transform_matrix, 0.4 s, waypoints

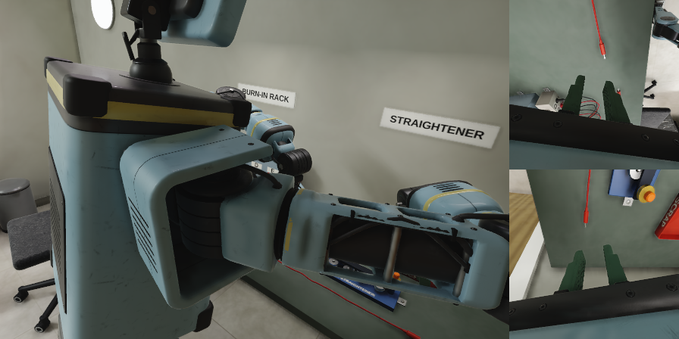R 483 -387 172, 19 -23 -95, 83 56 3, 28. L 379 12 171, 7 30 -95, -97 22 0, 28. Base. Camera -149 -515 641, 58 71 -40, 79 -61 7
right matrix: -0.529 0.827 0.192 0.483 0.795 0.562 -0.228 -0.387 -0.296 0.032 -0.955 0.172; gripper: 0.028
left matrix: -0.214 -0.974 0.068 0.379 -0.927 0.225 0.300 0.012 -0.307 0.001 -0.952 0.171; gripper: 0.028
base: 0.000 0.000 0.000

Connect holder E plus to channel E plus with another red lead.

right matrix: -0.237 0.968 0.086 0.482 0.920 0.252 -0.300 -0.382 -0.312 0.008 -0.950 0.071
left matrix: 0.246 -0.966 -0.077 0.374 -0.919 -0.258 0.297 0.017 -0.307 -0.003 -0.952 0.069
